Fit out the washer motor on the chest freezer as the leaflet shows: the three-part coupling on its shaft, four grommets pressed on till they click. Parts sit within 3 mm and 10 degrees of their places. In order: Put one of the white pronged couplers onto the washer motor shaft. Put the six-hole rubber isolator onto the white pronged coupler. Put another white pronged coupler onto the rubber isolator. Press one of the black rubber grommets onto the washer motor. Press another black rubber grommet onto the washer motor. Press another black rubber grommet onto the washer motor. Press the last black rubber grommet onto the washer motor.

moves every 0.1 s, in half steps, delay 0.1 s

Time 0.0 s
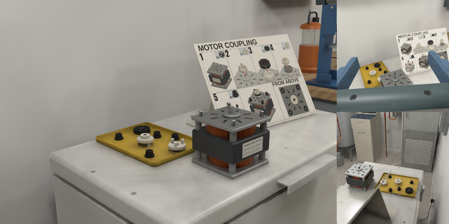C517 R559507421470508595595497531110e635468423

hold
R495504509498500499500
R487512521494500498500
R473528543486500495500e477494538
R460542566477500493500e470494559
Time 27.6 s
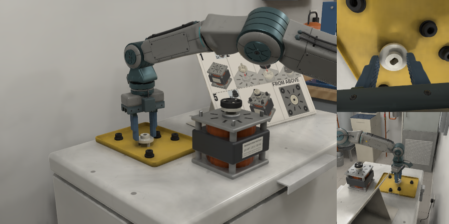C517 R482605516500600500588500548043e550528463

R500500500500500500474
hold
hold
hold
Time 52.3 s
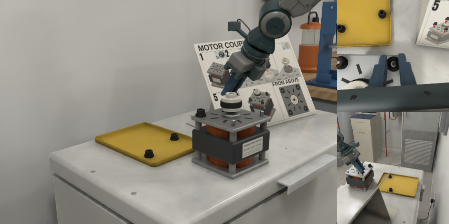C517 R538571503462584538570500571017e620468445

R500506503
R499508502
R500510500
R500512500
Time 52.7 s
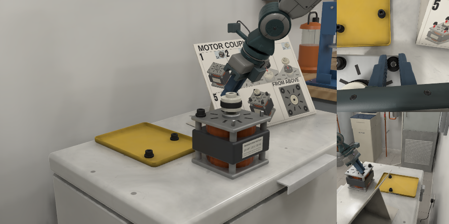C517 R538572504462584538570500571017e620468445

R500512500
R500512500
R500512500
R500512500
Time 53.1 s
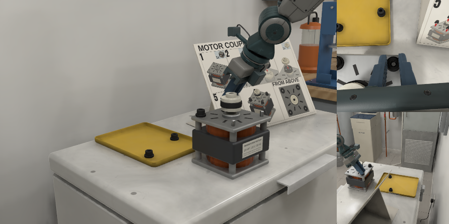C517 R538575504462584538570500571018e618468445

R500512500
R500512500
R500516500
R500520500
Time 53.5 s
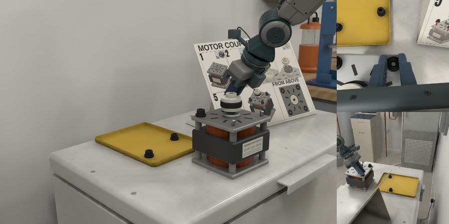C517 R538576504461584538570500571018e616469445

R500524500
R499528502500500497504
R500532500
R499500502498500499500
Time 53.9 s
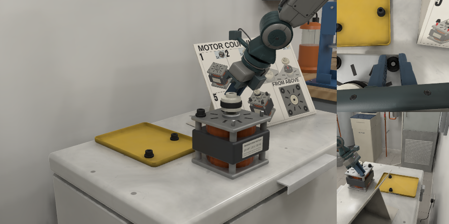C517 R538577504460583539570500571018e615469445

hold
hold
hold
hold
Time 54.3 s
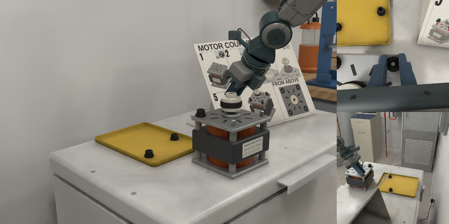C517 R538577504461584538570500571018e616469445

hold
R500496500501500498500
R500492500
hold
hold
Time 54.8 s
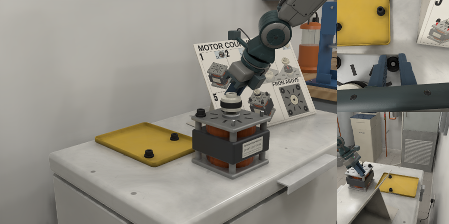C517 R538577504461584538570500571018e616469445

R501500498500500500500
hold
hold
hold
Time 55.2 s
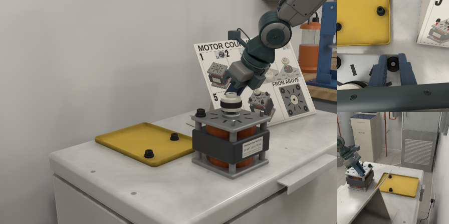C517 R538577504461584538570500571018e616469445

R500500500
hold
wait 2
R500500500500500500512
hold
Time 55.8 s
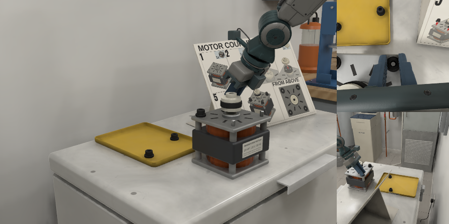C517 R538577504461584538570500571018e616469445

hold
R500490500
R502470501
R490448499
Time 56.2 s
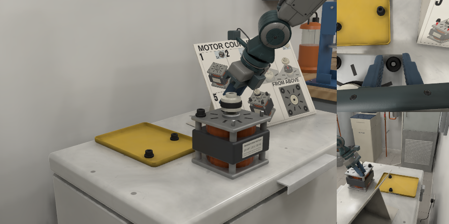C517 R538576504461584538570500571030e617469445

R471430496500502500500
R443438492500506500500
R417462488498512499500
R400494487498518499500
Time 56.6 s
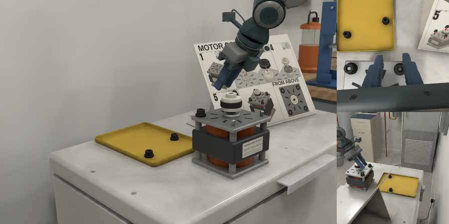C517 R532564503462584539571500570030e620468445

R396516486498522499500
R400532487498526499500
R404542488498528499503
R407554488500526500500e386556475
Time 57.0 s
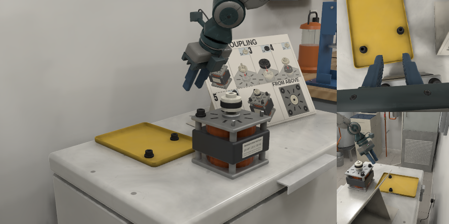C517 R512566500469585542581500559030e601473443

R414562489500526500500e392564474
R423570488499524502500e399568478
R430578489497522500500
R444580494500518500500
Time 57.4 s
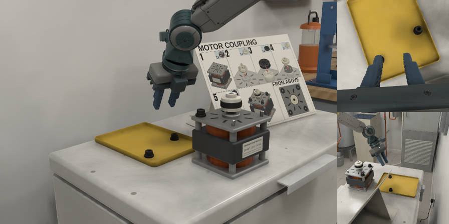C517 R494578498478586547590500543033e579486439

R459580496500512500500
R477566496
R490544499
R497522500
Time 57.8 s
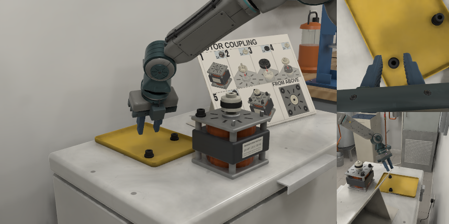C517 R486593496483586548594499534033e565498437

hold
hold
hold
hold
R500502500
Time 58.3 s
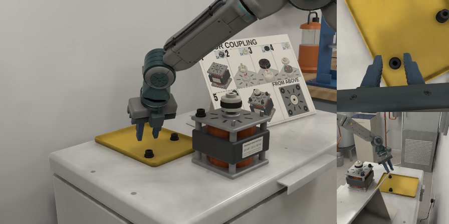C517 R485597496483586548594500535033e564500437

R501512498
R503524500
R503538500500502500500
R502544501
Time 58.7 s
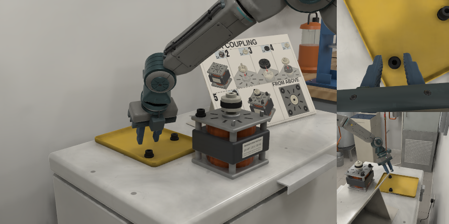C517 R486600496483586548594500535033e563501437

R502540501
R502526501
hold
R501504498
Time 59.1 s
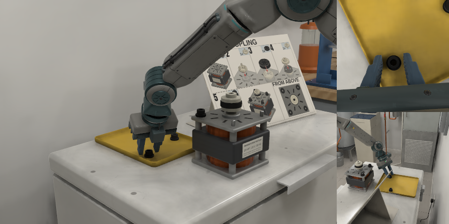C517 R486607497483586548594500534033e560504437

hold
R500500500500500500479
hold
hold
hold
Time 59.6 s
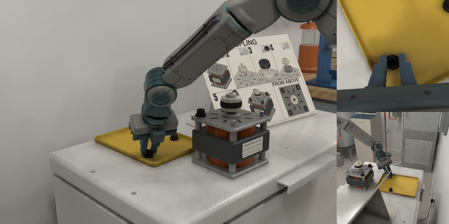C517 R486607496483586548594500534016e560505437

hold
hold
R500484500
R502466501
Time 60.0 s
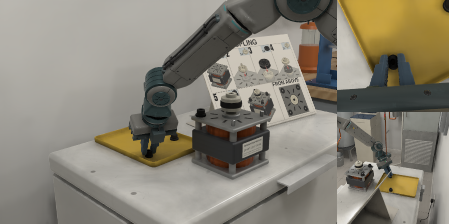C517 R486607496483586548594500534014e560505437

R506436500e528466498
R513414498e540454497
R522398496e552444495
R534396495500502500500
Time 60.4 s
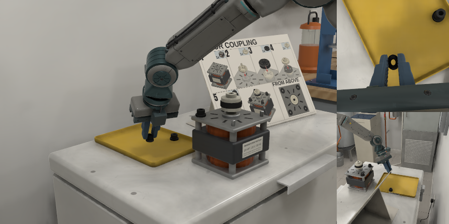C517 R487594496483586548594500534014e565499437

R543400493
R553404491500504500500
R565410490
R572416488500504500500
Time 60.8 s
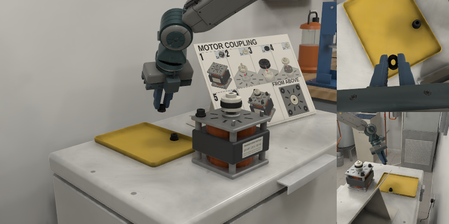C517 R496574494484586548595500532014e578486436

R580424488500504500500
R585434484498504499500
R594444484498504499500
R600452484500506500500
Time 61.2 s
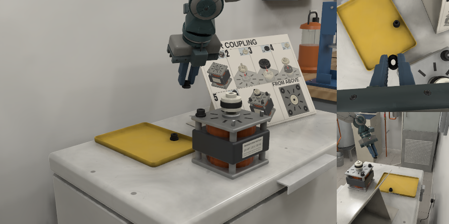C517 R513559491484586548595500531014e597475436

R604464482
R607476482501504498500
R607496482500504497500
R605514480498504499500
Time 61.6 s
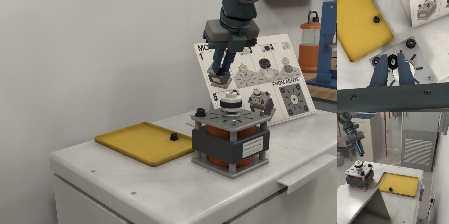C517 R533552488485586549596500528014e619468439

R597538481500504500500
R584558483500504500500
R559572488
R536574492
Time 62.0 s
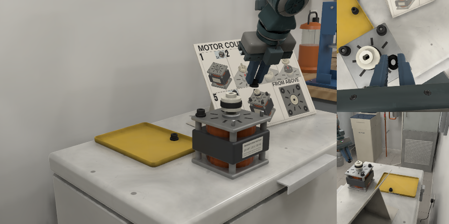C517 R551558485486586549597501526014e636467444

R517560496
R507540498
R500518500
R500506500
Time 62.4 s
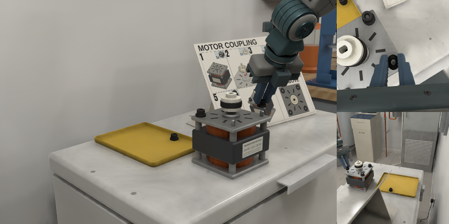C517 R556571484487586549597500525014e633467443

hold
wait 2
R500500500
R500504497500500500504
R500508497
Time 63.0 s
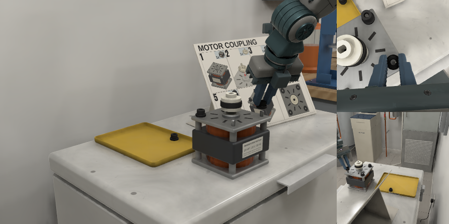C517 R556571484487586549597500525017e632467443

R500512497
R500512500
R502512501
R502512501
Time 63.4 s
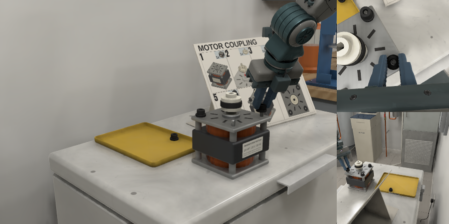C517 R556573483487586549597500525017e630467443

R500516500500500500504
R500514500
R500512500
R500512500
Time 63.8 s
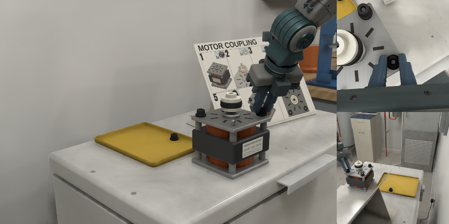C517 R556576483487586549597500525018e628467442

R498512499
R498516499
R498522499
R498524499
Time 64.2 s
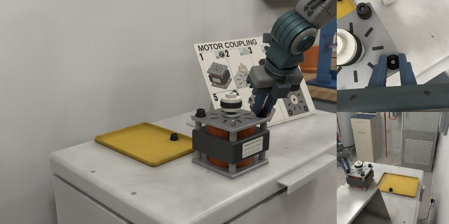C517 R556577483487585550597500525018e627467442

R497500500500500500500
R497500500498500499500
hold
hold
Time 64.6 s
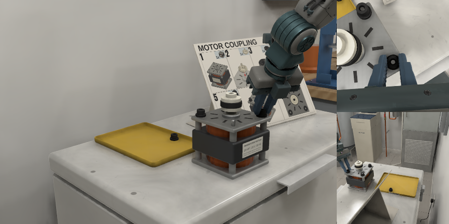C517 R556577483488585550597500525018e627467442

hold
hold
R498496499497498500500
R498494499
hold
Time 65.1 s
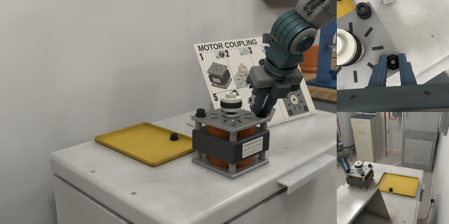C517 R556577483487586549597500525018e627467442

hold
R500500500
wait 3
R500500500500500500512
hold
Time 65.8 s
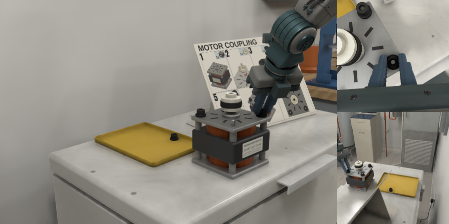C517 R556577483487586549597500525018e628467442

hold
hold
R500498500
R500484500
R500466500
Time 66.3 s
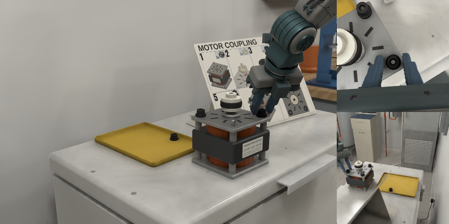C517 R556577483487586549597500525030e628467442

R492440506
R481420515
R458424535498506499500
R438448555498512499500
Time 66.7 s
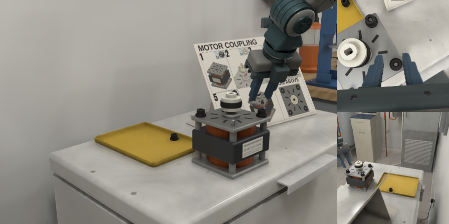C517 R555568484487586549597500525030e634466444

R419484568498518499500
R415508569498520499500
R418528569497522500500
R419540568499524502497
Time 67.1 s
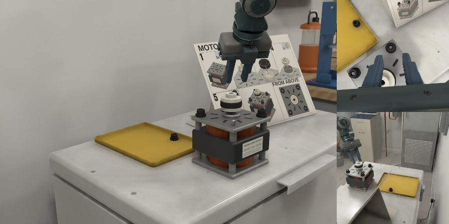C517 R542560495492587549599500517030e617468441

R421550566499526502500
R423556563499524502500e375560512
R426562560499524502500
R427566559499524502500
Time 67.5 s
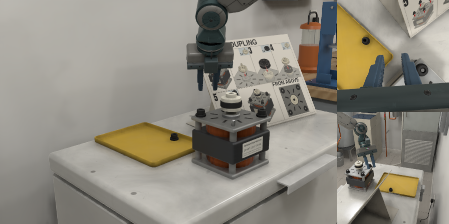C517 R524570510502588548600499497027e591478442

R431572557499522502500
R436578555499518502500
R445578545499514502500
R454574534499508502500
